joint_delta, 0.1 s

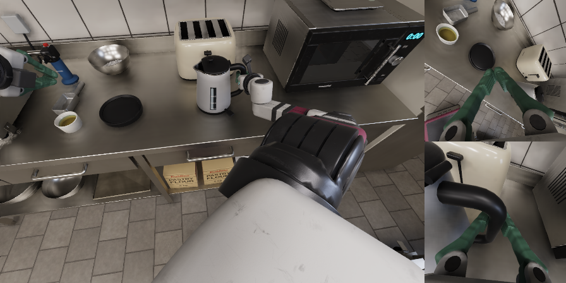R joints -20 57 88 -21 -32 94, 385 -649 130, 68 -63 -38, -68 -73 -1, 13. L joints 79 0 41 -145 71 -138, 646 -112 319, 49 -56 -67, 10 -72 68, 0. Torso joints 864. Camera 93 -56 600, 33 -44 -83, -80 -60 0

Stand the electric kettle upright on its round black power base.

R483522522507490615487 L493501519498510505501
